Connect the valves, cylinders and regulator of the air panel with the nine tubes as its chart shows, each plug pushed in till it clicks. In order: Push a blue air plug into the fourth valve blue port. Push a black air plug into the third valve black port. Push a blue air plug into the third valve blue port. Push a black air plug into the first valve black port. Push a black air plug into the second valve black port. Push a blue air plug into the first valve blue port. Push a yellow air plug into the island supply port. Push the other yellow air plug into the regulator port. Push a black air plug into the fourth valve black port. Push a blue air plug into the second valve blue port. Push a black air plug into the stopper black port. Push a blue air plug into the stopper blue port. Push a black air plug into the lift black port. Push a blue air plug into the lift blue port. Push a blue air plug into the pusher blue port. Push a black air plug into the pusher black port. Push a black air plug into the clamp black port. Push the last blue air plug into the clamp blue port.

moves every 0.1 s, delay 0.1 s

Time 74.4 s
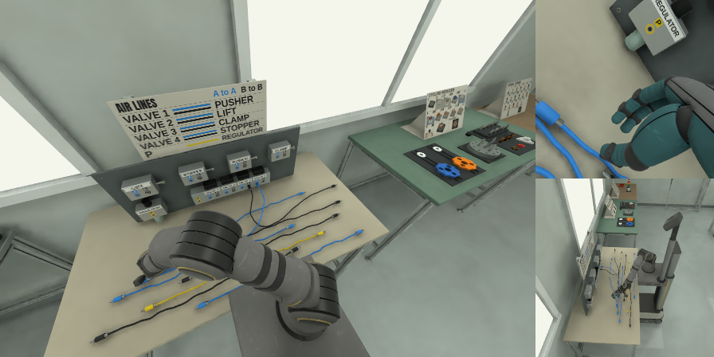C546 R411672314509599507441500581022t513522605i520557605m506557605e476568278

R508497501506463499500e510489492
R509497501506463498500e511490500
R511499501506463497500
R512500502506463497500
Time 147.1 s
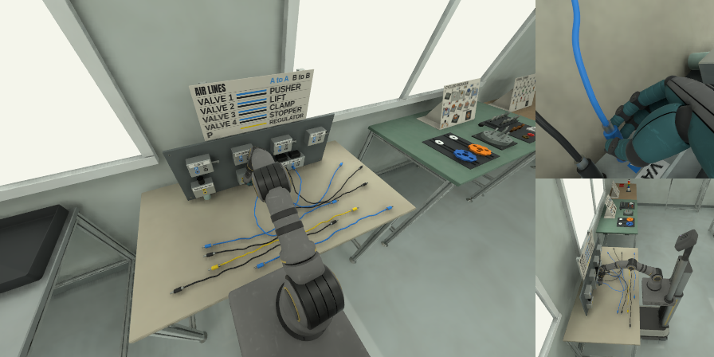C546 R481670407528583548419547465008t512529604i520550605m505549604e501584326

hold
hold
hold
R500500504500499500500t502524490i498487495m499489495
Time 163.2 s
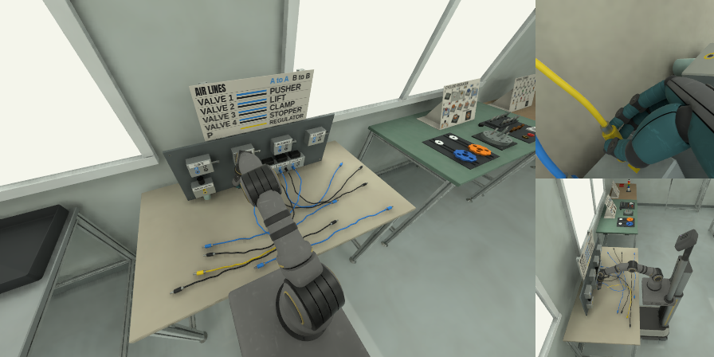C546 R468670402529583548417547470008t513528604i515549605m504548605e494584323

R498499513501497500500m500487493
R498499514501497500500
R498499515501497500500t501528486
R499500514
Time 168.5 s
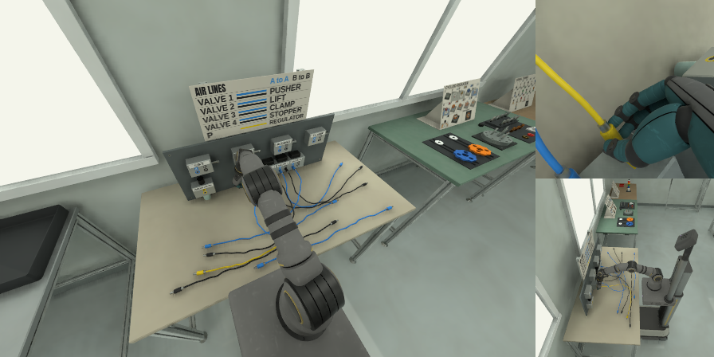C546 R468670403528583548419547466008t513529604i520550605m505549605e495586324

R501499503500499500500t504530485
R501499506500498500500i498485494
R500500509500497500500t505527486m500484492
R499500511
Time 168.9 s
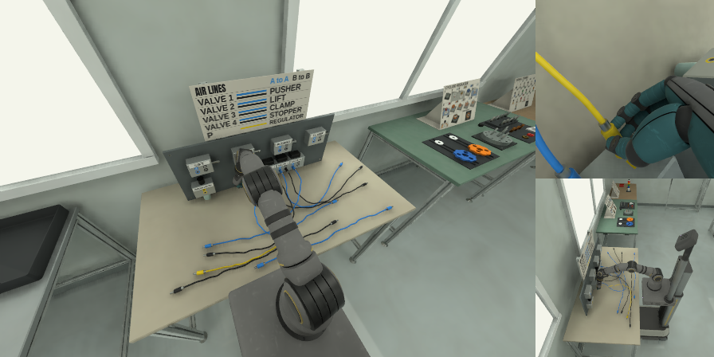C546 R468670404528583548420547464006t513531603i520551605m505549605e495586325

R499500512501497500500
R499501513501497500500
Rt500526487i497484493m497483490
hold
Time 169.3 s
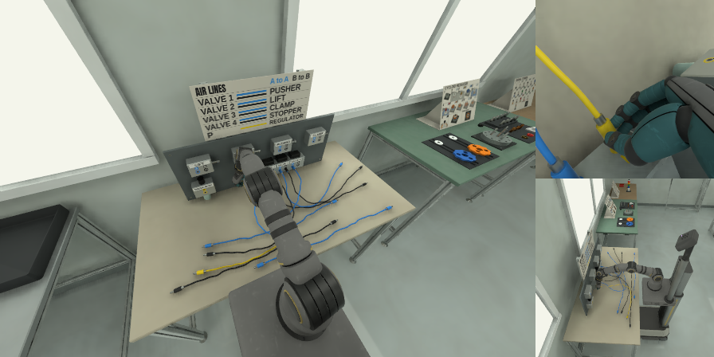C546 R467669406526583549421547462001t516536602i520549605m507549606e495589326

R503504503500502500500t500517492i498489496m497486493
R503506498500503500500t500511495i499491496m500501501
R503506497500504500500t499505498i499493498m500506504
Rt499500500i500496499m501507505
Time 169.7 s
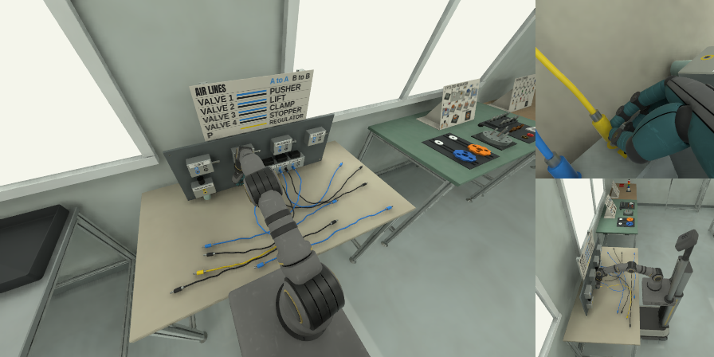C546 R467669405527583549420547464000t514538601i520550605m504538600e495588325

Rt499496502i500499500m501508504
hold
hold
Rt500500501i500497500m500502502
Rt499500500i500498500
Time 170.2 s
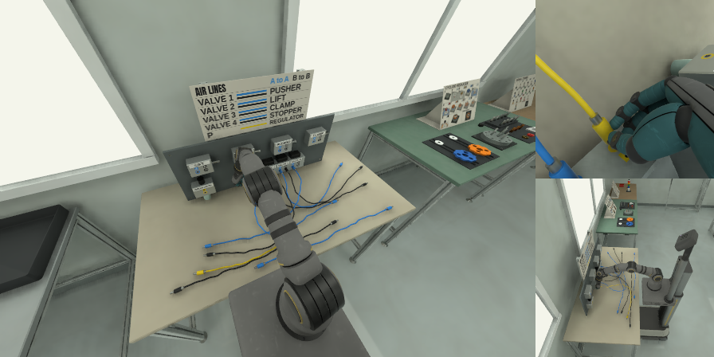C546 R467669405527583549419547465000t513535603i520549605m505542602e495587325

Rt500500499i500499500m500500501
Rt500499500i500501500m500501500
Rt500499500i500502500m500502500
Rt500498500i500503500m500503500
Rt500497501i500503500m500504501
Rt500492501i500506500m501510502
Rt500488502i500507500m501514503
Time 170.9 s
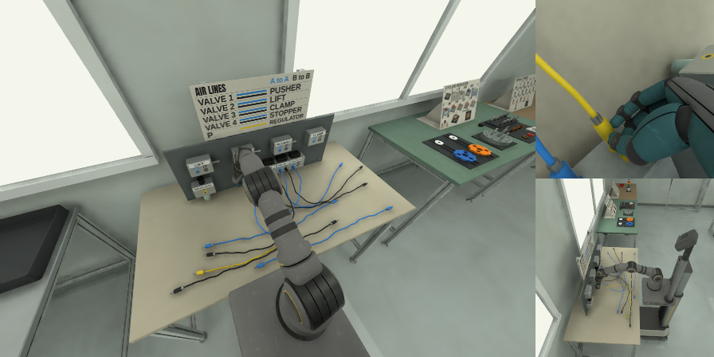C546 R468669405528583549419547465001t513534602i520552605m505543601e495587325

Rt500487502i500504500m501517505
Rt500493501i501500500m501518506
Rt500498501i500499500m501514505
Rm500500501
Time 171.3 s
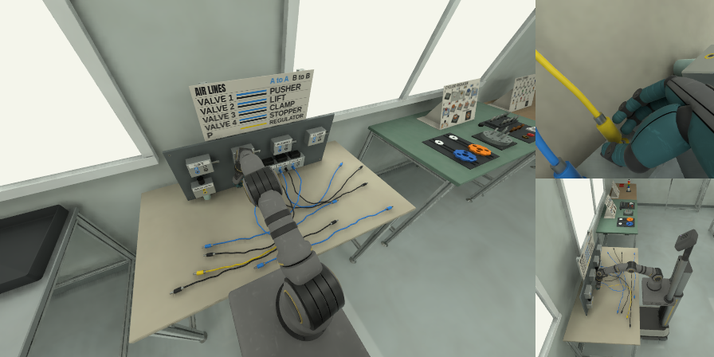C546 R468670405528583548419547465025t513522604i520557605m506562606e495587325

Rm500495499
hold
hold
R502500498
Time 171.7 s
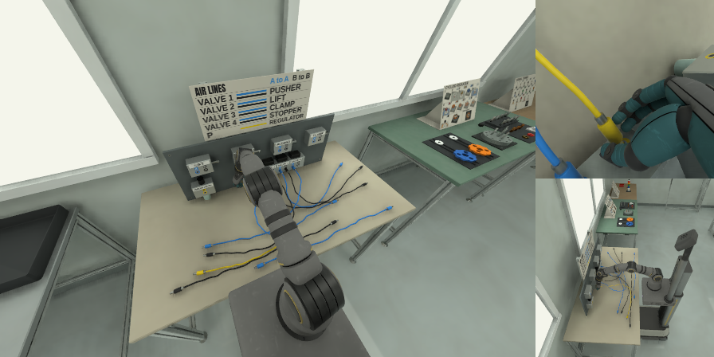C546 R468670405528583548419547465022t513523605i520557605m506557605e495588325

R503501495
R504501493501501500500
R504502493
hold
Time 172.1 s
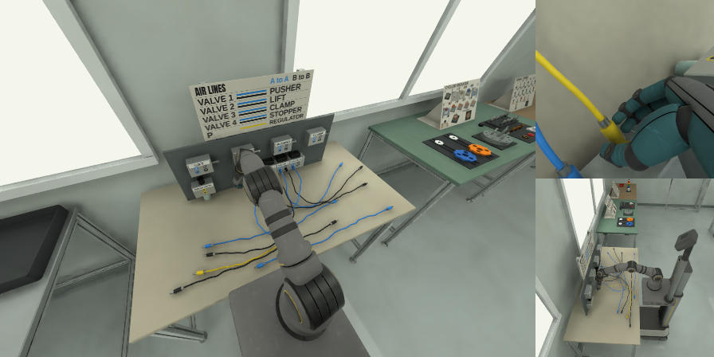C546 R469671403528583549419548465021t513523605i520557605m506557605e495585324

hold
R501500499
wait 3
Rt500505500i500496500m500496500
hold
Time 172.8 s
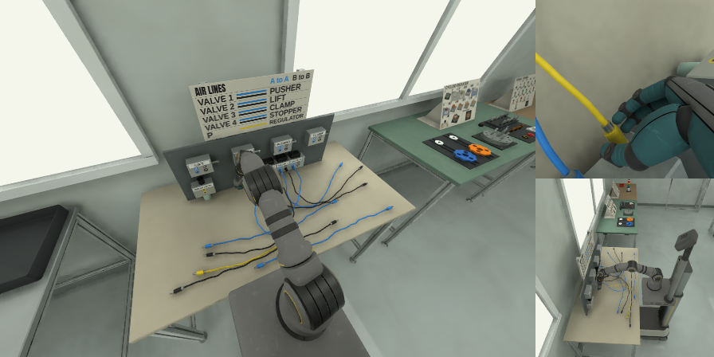C546 R469671402528583549419548466020t513523605i520556605m506556605e495585323

Ri500496500m500496500
Rt500505500i500496500m500495500
Ri500496500
Rt500503499i500499500m500499500
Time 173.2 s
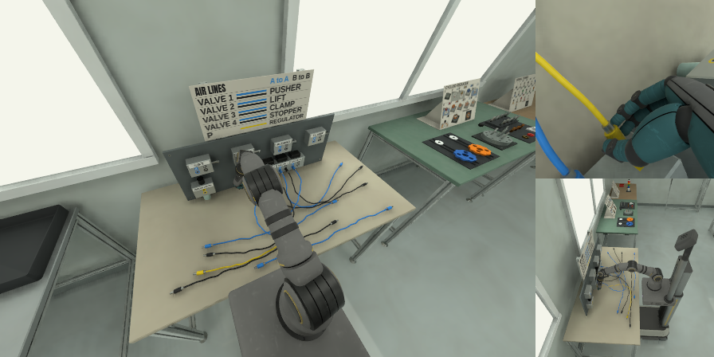C546 R469671402528583549419548466012t513527605i520552605m506552605e495585323

Rt501512495i499496498m499496497
Rt502520492i499492497m499492496
R500499500t502522491i498490496m499490495
R499497501i498489496
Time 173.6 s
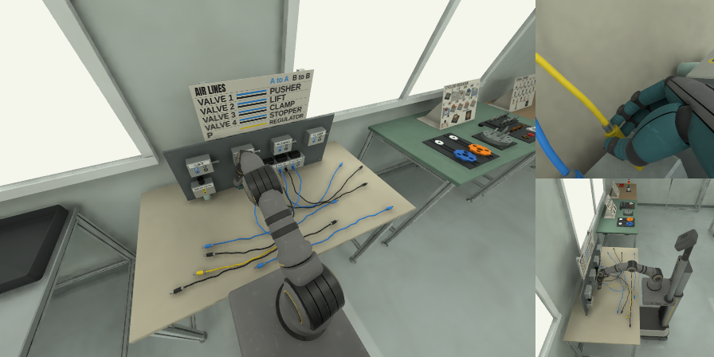C546 R469671402528583549419548466009t513530604i520552605m505551605e495585323

R498496501m499490496
hold
hold
hold
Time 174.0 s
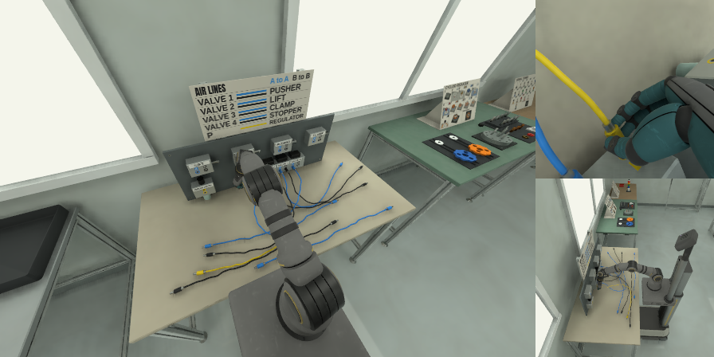C546 R469670402528583548419548465009t513530604i519552605m505551605e495585323

hold
R499499504500499501500t502525488i498486495m500488494
R498498507t503526487i498485494m500487494
R498498510500498501500t503527487i498484494
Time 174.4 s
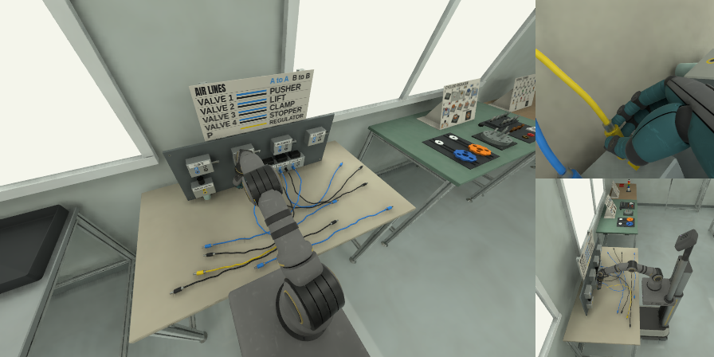C546 R469670403528583548419548465008t513530604i519552605m505551605e495585324

R497498511501497500500
R497498513501497500500
R497499513501497500500
R498500512t499526487m499486493
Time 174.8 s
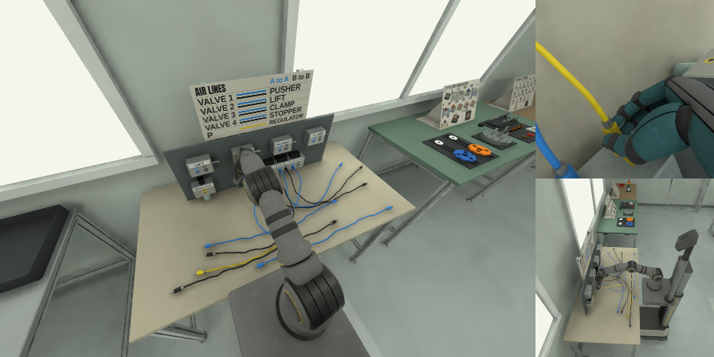C546 R468670405527583549420547463008t516531604i519552605m506551605e495588326

R499500508
R500500504501501500500
R501500500501503500500t496526487
R501500499
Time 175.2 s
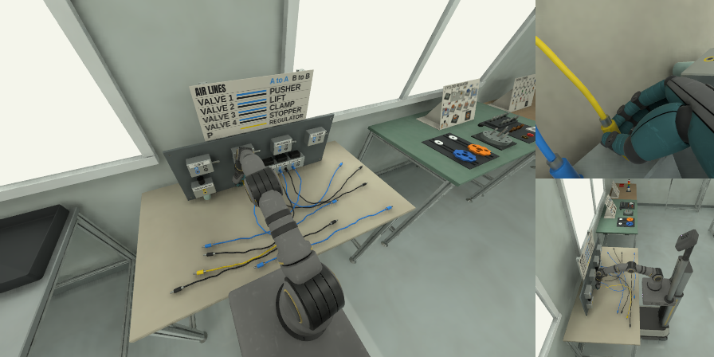C546 R467670406526583549420547462008t518531604i519552605m507551605e495588326

R501500499
hold
hold
Rt496526487
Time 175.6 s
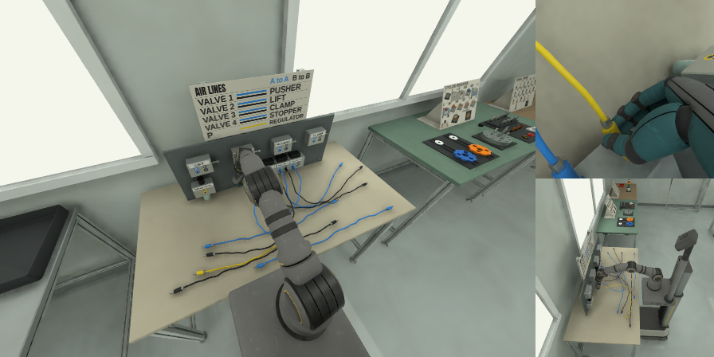C546 R468670405527583549420547464008t516531604i519552605m507551605e495587325

hold
Rt497520491i499488496m497490495
Rt499507498i500496499m499496499
Rt501500500i500501500m501500500
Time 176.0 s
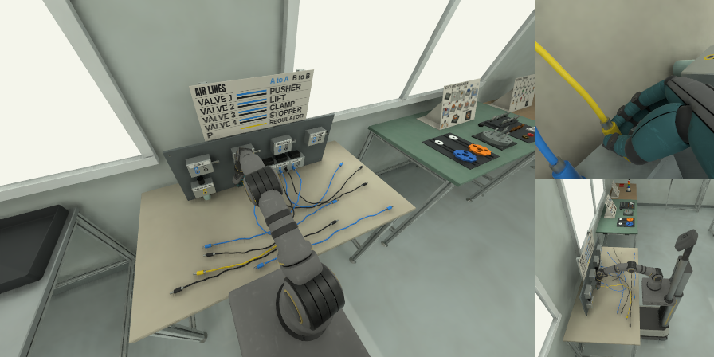C546 R468670405527583549420547464008t515531604i519552605m506551605e495587325

Rt501499500i500501500m501502500
Rt500499500i500502500m501502500
Rt500498500i499502500m500503500
Rt499494500i499505500m500505500
Rt497493500i500504500
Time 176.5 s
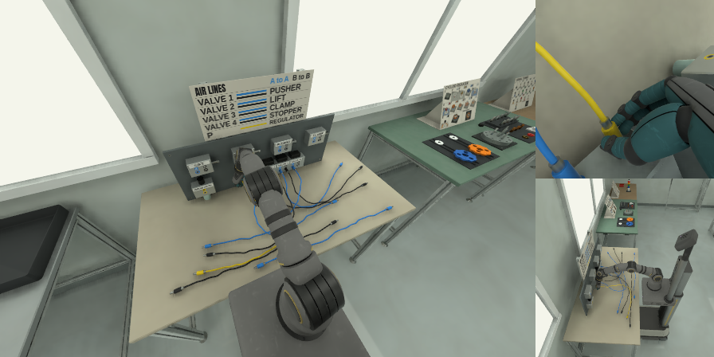C546 R468670405527583549420548464016t516526604i519556606m507555605e495587325

Ri501502500m499503500
Rt498498500i501499500
Ri501499500m499500500
R500497498t499500500m499500500
R499493495
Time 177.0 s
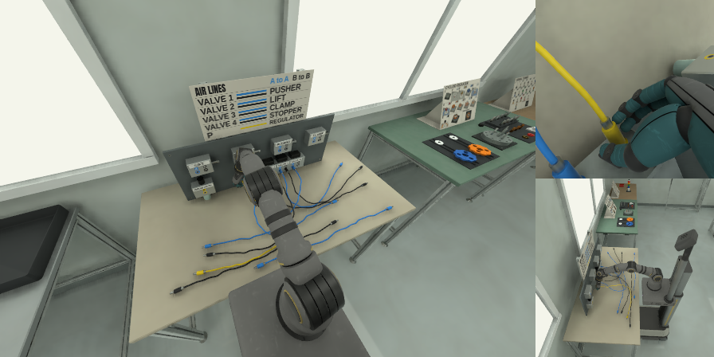C546 R468670405527583549420548464023t514522604i520557606m506557605e495587325

R499487487
R499481478
R500474469499498501500
R500470461497495502500e504460472
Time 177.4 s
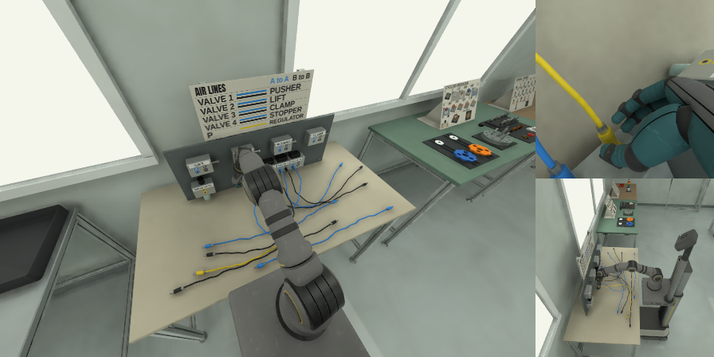C546 R467665399527583549420547464023t513522604i520557606m506557605e496580321

R496472453495489503500
R491477447492484504500
R483486440490479504500
R479492434489476505500
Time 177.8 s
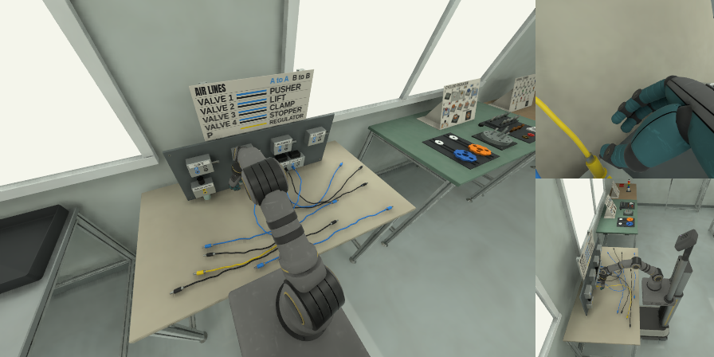C546 R465658387519586548423543453023t513522604i520557606m506557605e498569313

R477496431489475505500
R476498429488475505500
R476499429488475505500
R475499429488475505500
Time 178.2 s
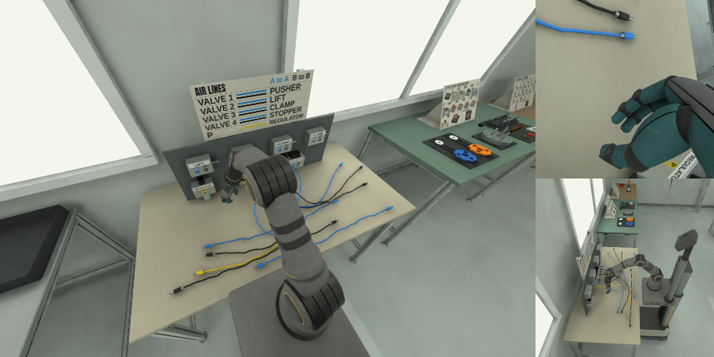C546 R458657366503591541436533431023t513522604i520557606m506557605e500563307

R475499429488475505500
R475499429488475506500
R475500430488475506500
R475500430488475506500
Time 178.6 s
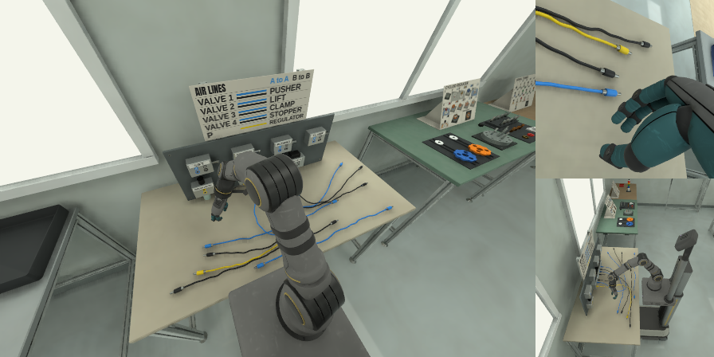C546 R450657344489595529455521413023t513522604i520557606m506557605e501560303

R475500430488475505500
R475500431488475505500e489501493
R476502432488475505500e486504495
R477507437488475505500
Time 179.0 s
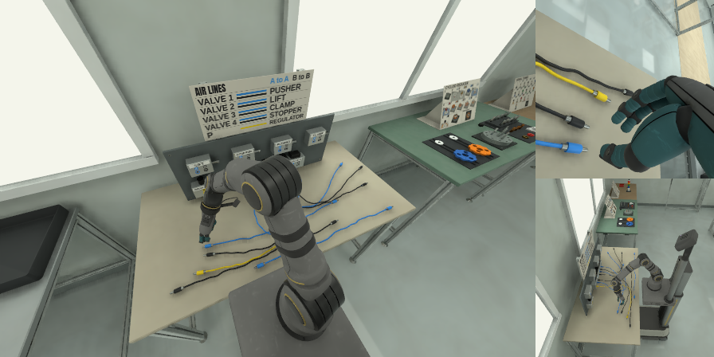C546 R441657323478597513478508403023t513522604i520557606m506557605e498560301

R481521448488475506500
R486536461489476506500
R492550476490479505500
R495555486492483504500
